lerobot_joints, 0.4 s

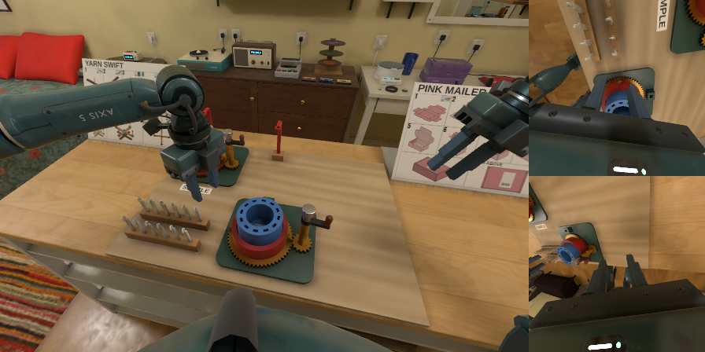R joints 119 85 -105 106 -64 91 38, 385 -367 245, 5 38 -92, -24 -89 -38, 34. L joints 93 29 -90 98 -86 92 -60, 451 85 167, -2 0 -100, 77 -64 -1, 38. Torso joints 396. Base. Head -6 43. Camera 112 -8 509, 73 -7 -68, -10 -100 0
{"right_j1.pos": 119.1, "right_j2.pos": 84.7, "right_j3.pos": -105.2, "right_j4.pos": 105.8, "right_j5.pos": -63.9, "right_j6.pos": 90.8, "right_j7.pos": 38.2, "right_grip.pos": 31, "left_j1.pos": 93.1, "left_j2.pos": 28.5, "left_j3.pos": -89.5, "left_j4.pos": 98.1, "left_j5.pos": -86.1, "left_j6.pos": 91.7, "left_j7.pos": -60.3, "left_grip.pos": 35, "t1.pos": 395.7, "forward.pos": 0.0, "left.pos": 0.0, "turn_left.pos": 0.0, "pan.pos": -5.7, "tilt.pos": 42.9}

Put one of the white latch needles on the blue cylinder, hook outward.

{"right_j1.pos": 119.1, "right_j2.pos": 84.7, "right_j3.pos": -105.2, "right_j4.pos": 105.8, "right_j5.pos": -63.9, "right_j6.pos": 90.8, "right_j7.pos": 38.2, "right_grip.pos": 31, "left_j1.pos": 88.3, "left_j2.pos": 34.0, "left_j3.pos": -92.4, "left_j4.pos": 98.1, "left_j5.pos": -91.2, "left_j6.pos": 86.8, "left_j7.pos": -43.9, "left_grip.pos": 35, "t1.pos": 395.7, "forward.pos": -0.2, "left.pos": 0.0, "turn_left.pos": 0.0, "pan.pos": -5.5, "tilt.pos": 43.0}
